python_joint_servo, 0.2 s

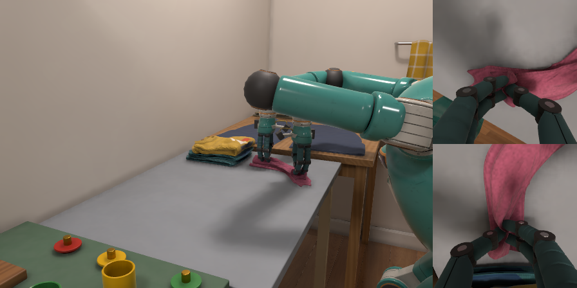R joints 123 43 -83 84 97 -85 -27, 555 -29 34, 1 0 -100, -9 100 0, 0, tips 0 -7 145, 12 5 146, -12 6 146. L joints 127 51 -86 119 -82 80 46, 408 39 34, 1 1 -100, 66 -75 0, 0, tips 0 9 145, 12 -3 146, -12 -3 146. Torso joints 329. Base. Camera 16 1133 425, 52 -81 -26, -84 -54 -1
right.servo_j([2.147, 0.753, -1.441, 1.474, 1.699, -1.484, -0.479])
right.gripper.move(0.000)
right.move_thumb(0.000, -0.007, 0.145)
right.move_index(0.012, 0.005, 0.146)
right.move_middle(-0.012, 0.006, 0.146)
left.servo_j([2.221, 0.892, -1.498, 2.078, -1.435, 1.400, 0.801])
left.gripper.move(0.000)
left.move_thumb(0.000, 0.009, 0.145)
left.move_index(0.012, -0.003, 0.146)
left.move_middle(-0.012, -0.003, 0.146)
torso.move(0.329)
base.move(0.000, 0.000, 0.000)

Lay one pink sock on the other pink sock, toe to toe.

right.servo_j([2.138, 0.746, -1.444, 1.472, 1.691, -1.476, -0.476])
right.move_thumb(0.000, 0.022, 0.127)
right.move_index(0.012, -0.018, 0.134)
right.move_middle(-0.012, -0.018, 0.134)
left.servo_j([2.211, 0.893, -1.504, 2.083, -1.448, 1.393, 0.803])
left.move_thumb(0.000, -0.020, 0.128)
left.move_index(0.012, 0.019, 0.134)
left.move_middle(-0.012, 0.018, 0.134)
